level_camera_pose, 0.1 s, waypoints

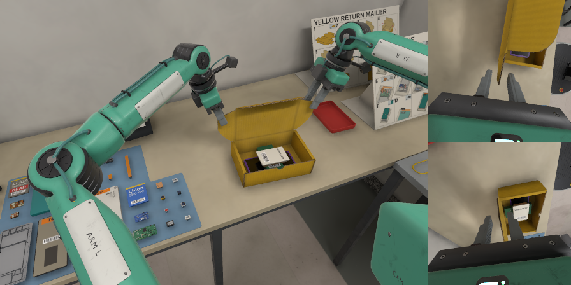R 283 510 687, -33 94 -7, 21 0 -98, 30. L 4 510 623, 33 94 8, 22 0 -98, 30. Base. Camera 687, -2 70 71, 100 3 0
R571627422467594493521500402030 L501628406533594508522500402030 B500500500

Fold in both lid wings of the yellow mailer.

R571627422467594493522500402015 L501627406533594509522501402015 B499500500
